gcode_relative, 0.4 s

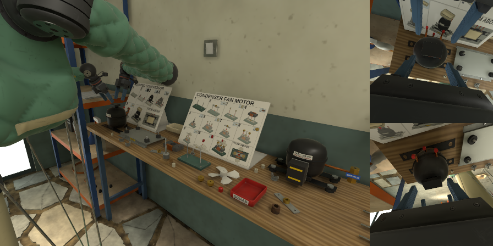R 724 307 195, -36 8 -93, -24 -97 0, 76. L 651 325 193, 47 -12 -87, -24 -97 0, 76. Base. Camera -228 -720 459, 83 47 -31, 49 -87 0

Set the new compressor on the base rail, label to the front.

T1 G91 G1 X-10.1 Y3.2 Z-26.8 A-0.1 B0.1 C0.6 S75.6
T2 G91 G1 X14.1 Y-3.4 Z-25.8 A0.1 B-0.2 C0.7 S76.1
